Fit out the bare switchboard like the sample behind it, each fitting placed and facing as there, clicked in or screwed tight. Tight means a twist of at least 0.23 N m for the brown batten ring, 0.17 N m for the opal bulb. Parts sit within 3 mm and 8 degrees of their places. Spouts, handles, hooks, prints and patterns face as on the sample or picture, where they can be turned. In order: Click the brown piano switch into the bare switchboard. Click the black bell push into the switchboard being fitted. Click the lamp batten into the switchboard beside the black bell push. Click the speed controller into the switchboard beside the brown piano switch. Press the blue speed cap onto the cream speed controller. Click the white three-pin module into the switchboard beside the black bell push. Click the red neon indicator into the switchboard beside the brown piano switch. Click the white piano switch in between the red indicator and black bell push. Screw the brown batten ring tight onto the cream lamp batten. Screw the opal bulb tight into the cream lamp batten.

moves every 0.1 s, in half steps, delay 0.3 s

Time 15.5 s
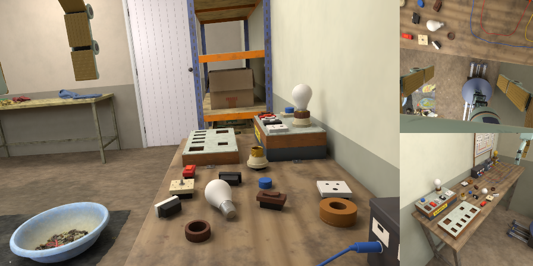C514 R456504331500600500494500400176e388327304

hold
B505500500
B517500500
B532500500
B544500500
B550500500
B548500500
B541500500
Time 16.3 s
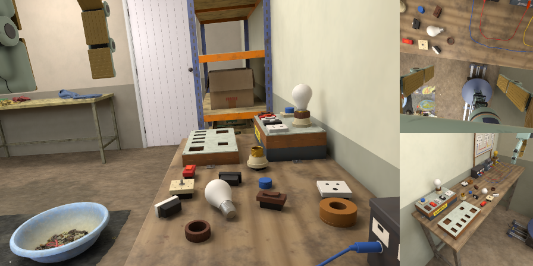C514 R465504330501600500494500400176e395326304

B529500500
B513500501
hold
hold
hold
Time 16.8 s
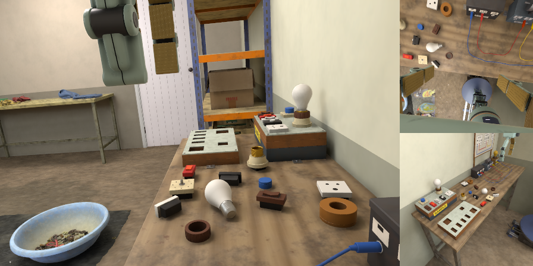C514 R487504329499600500494500400176e418327302

hold
hold
hold
R513514513500494500460
R524528527500488500460
R542548546500478500460
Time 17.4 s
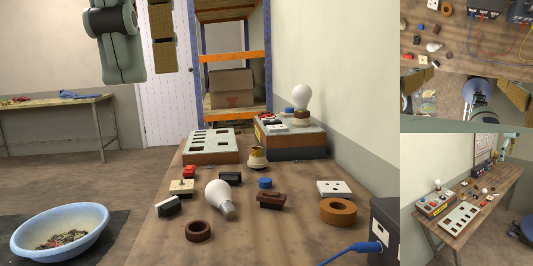C514 R486504329500600500494500400176e418327302

R553560557500468500500
R562568566502458499460
R562570566503452498460
R562568566503446498460
R562570568502444496460
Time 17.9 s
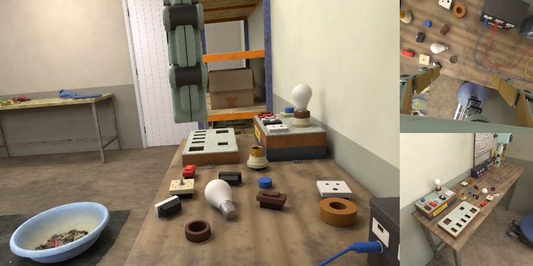C514 R496515340499600499514499401145e430334310

R562570568503444495460
R562568566505446496469
R562570566505448496500
R562572568503450495500
R558570564503456495500
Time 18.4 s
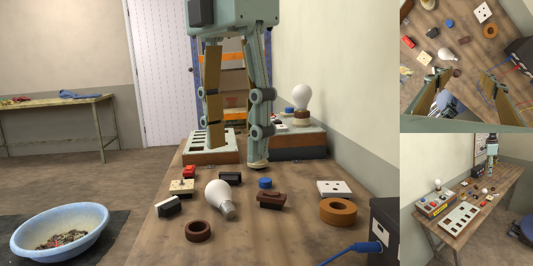C514 R512534358498600498561500420079e449353325

R552568556503466495500
R535558538505478496500
R519542521503488495500
R509520505503496495500
hold
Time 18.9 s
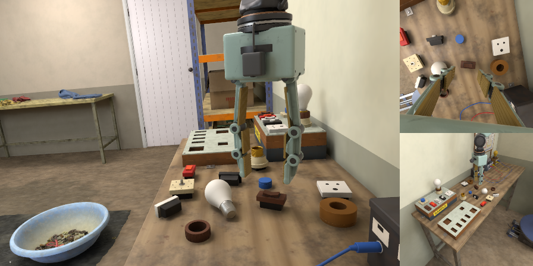C514 R527553374498600498587501450070e463374339

R502500499
hold
R500502500
R500512500
R502524499
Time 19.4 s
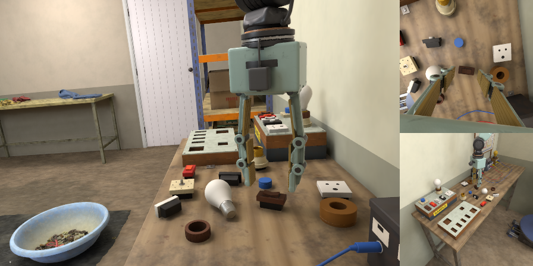C514 R529557376500600500588500453070e466379341

R502530499
R500526500500500500473
R501516502
hold
hold
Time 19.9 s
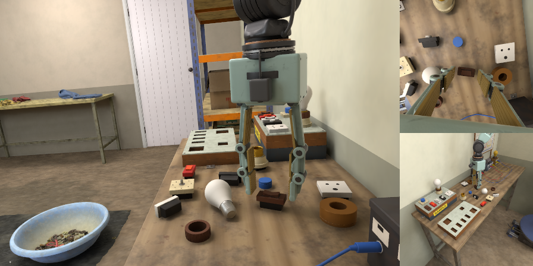C514 R529562376500600500588500453070e468382341

hold
hold
hold
hold
R498478504
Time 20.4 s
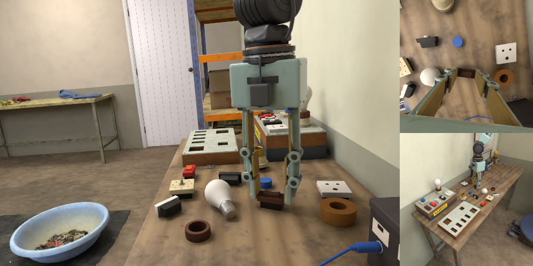C514 R529563376500600500588500453052e469383342

R495456517500498500500
R484448551500496500500
R477458587500494500500
R470476610498490501500
R469486616500490500500
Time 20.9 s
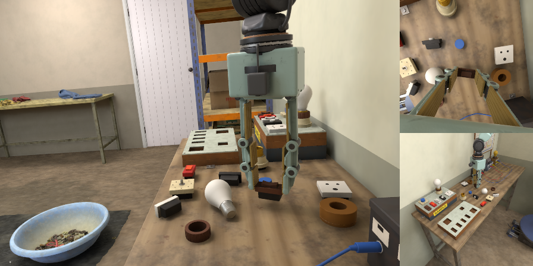C514 R528557378500600500589500454052e467380342

R469492619502490499500
R468490617503488500500
R468490617503488500500
R469492619503488500500
R469492619503486500500
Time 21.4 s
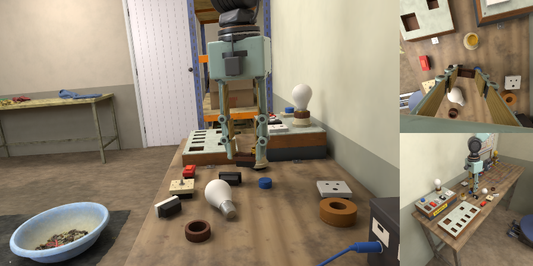C514 R520551408500600498592499461052e457381357

R469492619504486499500
R468492617504486499500
R469492616504486499500
R471492618504486499500
R468492617503488500500
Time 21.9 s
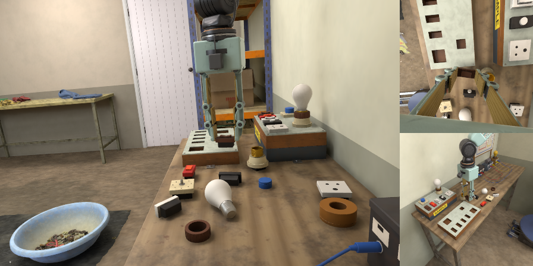C514 R511549440500600498596500473052e449389374

R469492619503488500500
R469492619504488499500
R471492618504490499500
R469496616504490499500
R470506613504490499500
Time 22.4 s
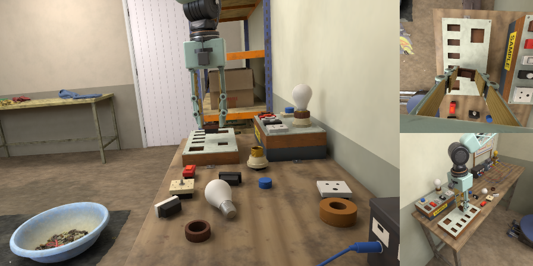C514 R503546472500600498599500485052e441402390

R474516602504492499500
R483530572
R494538538504498499500
R500526513
hold
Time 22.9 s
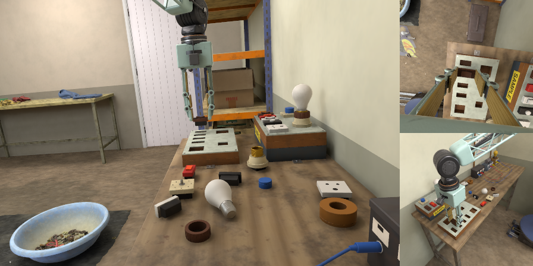C514 R495547501500600498600500493052e434425406

hold
R502500499
R500504500
R501512502
R500520503
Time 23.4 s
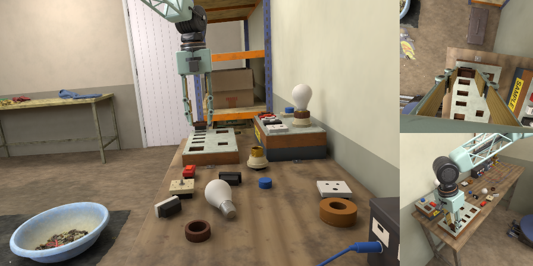C514 R494551504500600500600500494052e434431408

R500530503
R500534500
R502538499
R503534500
R501534502
